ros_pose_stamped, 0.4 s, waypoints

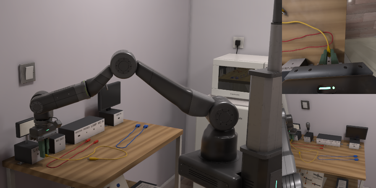R 519 551 47, 0 0 -100, -38 92 0, 11. Base. Camera -969 1213 667, 77 -60 -22, -61 -79 1
pose: {position: {x: 0.5185, y: 0.5505, z: 0.0466}, orientation: {x: 0.195, y: -0.981, z: 0.002, w: 0.003}}
gripper: {position: 0.0108}
base: {forward: 0.0000, left: 0.0000, turn_left: 0.000}

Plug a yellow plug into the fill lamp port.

pose: {position: {x: 0.5217, y: 0.5516, z: 0.0434}, orientation: {x: 0.195, y: -0.981, z: 0.000, w: 0.002}}
gripper: {position: 0.0001}
base: {forward: -0.0002, left: -0.0002, turn_left: 0.000}
